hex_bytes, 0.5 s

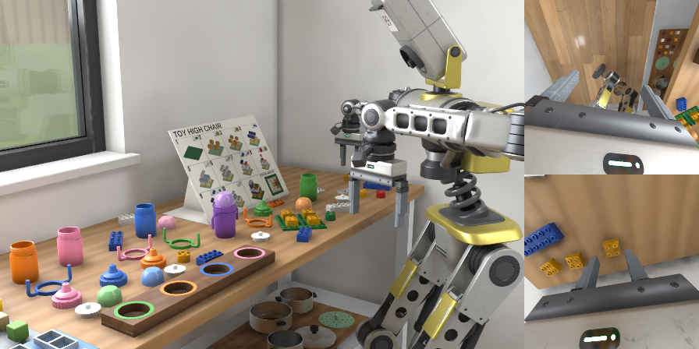R 327 480 2196, 0 100 -1, -78 0 62, 46. L 238 372 1202, 0 100 0, -64 0 77, 110. Base. Camera 545, 0 23 97, 100 0 0

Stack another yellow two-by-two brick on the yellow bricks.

7FC80B8CC800800800953800800800800800800000800800800
